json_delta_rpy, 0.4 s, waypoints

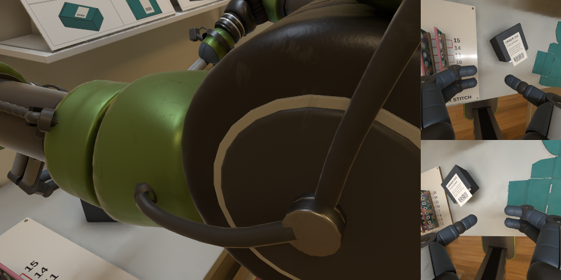R 589 -179 997, 32 26 -91, 1 -96 -27, 43, tips 0 -31 130, 12 29 130, -12 29 130. L 589 148 998, 31 -26 -91, -2 -96 27, 43, tips 0 31 129, 12 -29 130, -12 -29 130. Base. Camera 157 353 1289, 52 -69 -51, -81 -58 -4

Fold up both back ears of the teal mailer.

{"right": {"position": {"x": -0.3, "y": 2.6, "z": 0.7}, "rotation": {"roll": -0.2, "pitch": 0.0, "yaw": 0.0}, "thumb": {"thumb_x": 0.0, "thumb_y": 0.0, "thumb_z": 0.2}, "index": {"index_x": 0.0, "index_y": 0.3, "index_z": 0.1}, "middle": {"middle_x": 0.0, "middle_y": 0.3, "middle_z": 0.1}}, "left": {"position": {"x": -0.6, "y": 2.6, "z": -0.3}, "rotation": {"roll": -0.2, "pitch": 0.0, "yaw": 0.0}, "grip": 0.35, "thumb": {"thumb_x": 0.0, "thumb_y": 0.9, "thumb_z": -0.1}, "index": {"index_x": 0.0, "index_y": -0.1, "index_z": -0.3}, "middle": {"middle_x": 0.0, "middle_y": -0.1, "middle_z": -0.3}}, "base": {"forward": 2.9, "left": -12.4, "turn_left": -0.2}}
